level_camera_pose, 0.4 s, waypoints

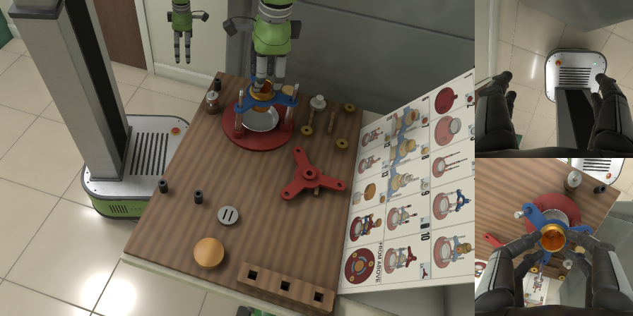R 87 512 577, 0 100 0, -9 0 100, 35, tips 19 -26 146, 18 25 147, -18 25 147, -18 -25 147. L -146 831 1087, 0 100 0, 2 0 -100, 126, tips 18 74 147, 18 -74 147, -18 -74 147, -18 74 147. Base. Camera 1526, 5 81 58, 100 -6 0
R522628394500600500491500600035t500500500i500500500m500500500r500500500 L464708522500600500502500400126t500500500i500500500m500500500r500500500 B500500500

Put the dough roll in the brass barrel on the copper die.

R522626394500600500491500600034i500501500m500501500
